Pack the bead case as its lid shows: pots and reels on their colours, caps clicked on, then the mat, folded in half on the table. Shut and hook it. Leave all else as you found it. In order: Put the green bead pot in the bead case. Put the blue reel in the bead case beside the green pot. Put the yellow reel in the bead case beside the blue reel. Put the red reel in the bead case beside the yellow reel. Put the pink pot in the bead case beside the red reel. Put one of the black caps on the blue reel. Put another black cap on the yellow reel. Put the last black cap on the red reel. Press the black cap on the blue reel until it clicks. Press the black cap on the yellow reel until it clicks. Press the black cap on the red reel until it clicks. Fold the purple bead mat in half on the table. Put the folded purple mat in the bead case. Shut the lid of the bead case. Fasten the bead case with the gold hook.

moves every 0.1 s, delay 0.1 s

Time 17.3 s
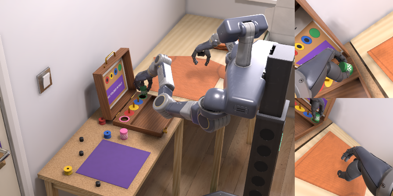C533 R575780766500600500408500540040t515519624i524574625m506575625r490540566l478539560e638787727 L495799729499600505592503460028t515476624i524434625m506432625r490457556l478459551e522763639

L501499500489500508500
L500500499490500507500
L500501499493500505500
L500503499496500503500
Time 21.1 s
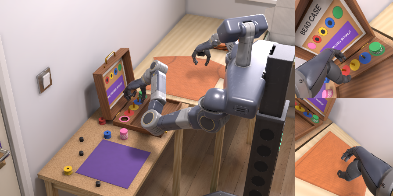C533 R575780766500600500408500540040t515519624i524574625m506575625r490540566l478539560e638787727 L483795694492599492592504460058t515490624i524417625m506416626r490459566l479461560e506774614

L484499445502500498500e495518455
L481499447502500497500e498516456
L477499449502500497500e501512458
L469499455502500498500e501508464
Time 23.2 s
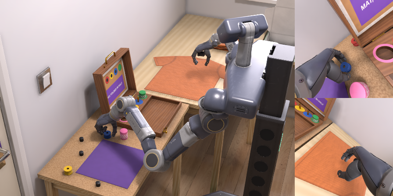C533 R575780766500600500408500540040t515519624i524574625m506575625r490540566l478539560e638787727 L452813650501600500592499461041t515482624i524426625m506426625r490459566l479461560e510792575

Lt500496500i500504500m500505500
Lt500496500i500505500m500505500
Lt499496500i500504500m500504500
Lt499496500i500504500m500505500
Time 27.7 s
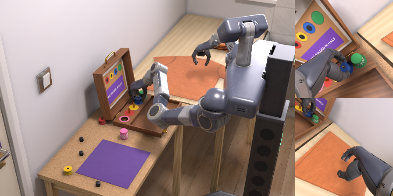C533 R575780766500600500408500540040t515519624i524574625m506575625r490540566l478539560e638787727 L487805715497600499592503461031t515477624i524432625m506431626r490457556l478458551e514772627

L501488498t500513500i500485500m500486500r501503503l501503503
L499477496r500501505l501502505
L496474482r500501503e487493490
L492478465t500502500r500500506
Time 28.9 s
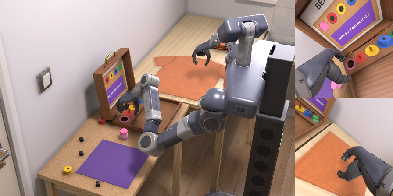C533 R575780766500600500408500540040t515519624i524574625m506575625r490540566l478539560e638787727 L474797666497600500592502461058t515490625i524417625m506417626r490459566l479460559e505785587

L473503450500500499500e507510462
L469504453e507507466
L467504455e507505470
L466504455e507503473
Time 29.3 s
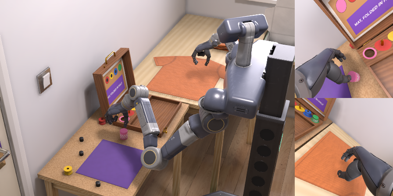C533 R575780766500600500408500540040t515519624i524574625m506575625r490540566l478539560e638787727 L461799646498600500592501460058t515490625i524417625m506417626r490459566l479460559e508789572

L465503455e506501475
L465504455500500499500e505499478
L465504455e504497480
L465504455e503496482
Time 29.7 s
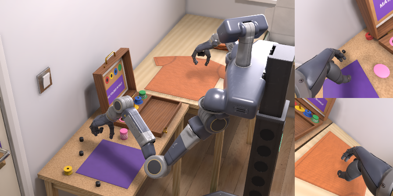C533 R575780766500600500408500540040t515519624i524574625m506575625r490540566l478539560e638787727 L447801629500600500592500460058t515490625i524417625m506417626r490459566l479460559e510789564

L466503455e501495484
L466504456e499493486
L466504456e497490488
L466504456500500500500e496488490
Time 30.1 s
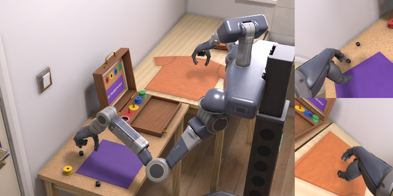C533 R575780766500600500408500540040t515519624i524574625m506575625r490540566l478539560e638787727 L432802609500600500592500460058t515490625i524417625m506417626r490459566l479460559e511787557

L466503456e493486492
L469503459e492486494
L475502467e493488496
L483502477
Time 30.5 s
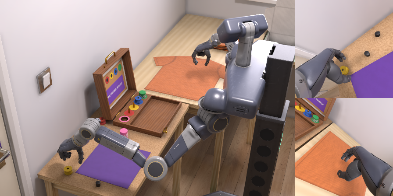C533 R574780766500600500408500540040t515519624i524574625m506575625r490540566l478539560e638787726 L417804591500600500592500460058t515490625i524417625m506417626r490459566l479460559e508781553

L492501488500500500500
hold
hold
L501499500
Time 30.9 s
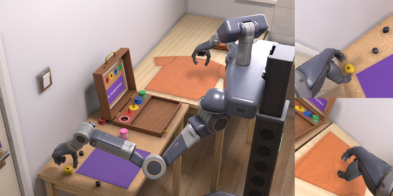C533 R575780766500600500408500540040t515519624i524574625m506575625r490540566l478539560e638787727 L414805587501600500592499460058t515490625i524417625m506417626r490459566l479460559e507778552

hold
hold
L501508500t500495500i500505500m500505500
L501516501
L500519501i500505500m500505500
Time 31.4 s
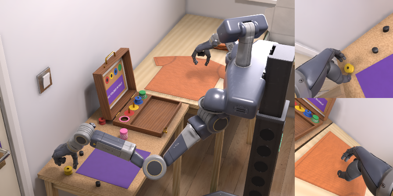C533 R575780766500600500408500540040t515519624i524574625m506575625r490540566l478539560e638787727 L414808587501600500592499460051t515486625i524421625m506420626r490459566l479460559e507780553

L500517500t500496500i500505500m501505500
L501510500t500496500i500505500m501506500
Lt500496500i500505500m500506500
Lt500496500i500505500m500506500
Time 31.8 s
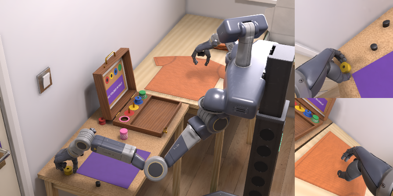C533 R575780766500600500408500540040t515519624i524574625m506575625r490540566l478539560e638787727 L414813587501600500592499460040t515482625i524427625m507427626r490459566l479460559e508782554

Lt500495500i500505500m500506500
Lt500495500i500505500m500506500
Lt500495500i500505500m500506500
Lt500495500i500505500m500506500
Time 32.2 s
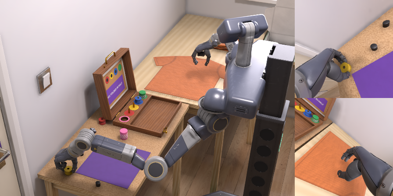C533 R575780766500600500408500540040t515519624i524574625m506575625r490540566l478539560e638787727 L414813587501600500592499460029t515477625i524433625m506433626r490459566l479460559e508782554

L501498499t500500499i500505500m500501499
L501489499i500505500
L501477500t500497500i500501500m500503499
L504465505t500489499i499502499m500506499
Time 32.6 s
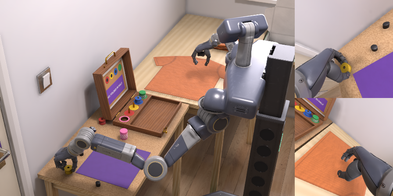C533 R574780766500600500408500540040t515519624i524574625m506575625r490540566l478539560e638787727 L414810587500600500592499460028t515479624i524437626m507434625r490459566l479460559e508781553

L510461513t501483497i499504498m499508498r500500497l500500497e492487497
L519472526i499505498e497496500
L527488537i499507498m500509496r500500497e502507506
L532497544t501484496i499508498m500510496r500500497l501499498e504512510
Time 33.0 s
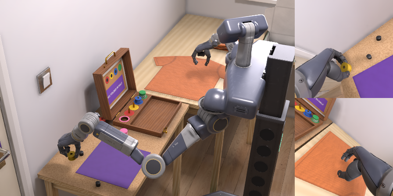C533 R575780766500600500408500540040t515519624i524574625m506575625r490540566l478539560e638787727 L421797598500600500592500460025t515475625i524436625m506435626r490459563l479460556e506779553

L532498544t501483496m500511496l501499498e503511511
L532499544t501481495i498509498r500500497l500499498e501509513
L532499544r500500497l500500498e499507515
L532498544l500500498e498505517
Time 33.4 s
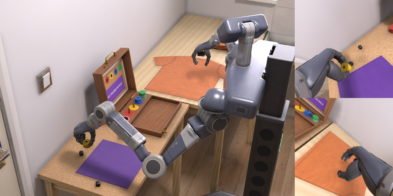C533 R575780766500600500408500540040t515519624i524574625m506575625r490540566l478539560e638787727 L434796615500600500592500460024t515475625i524437626m506435626r490459560l479459554e507782557

L531498543r500499497l500499498e496503518
L531498543
L532498543
L532498544
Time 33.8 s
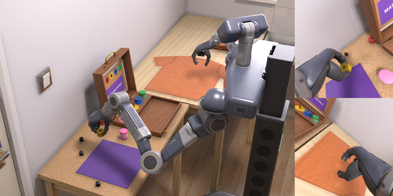C533 R575780766500600500408500540040t515519624i524574625m506575625r490540566l478539560e638787727 L447796635500600500592500460024t515475625i524437626m506435626r490459557l478458552e506784565

L531498544m500511495r499499499l500500499
L531498543e493495527
L531497543e493492529
L529497545e495492533
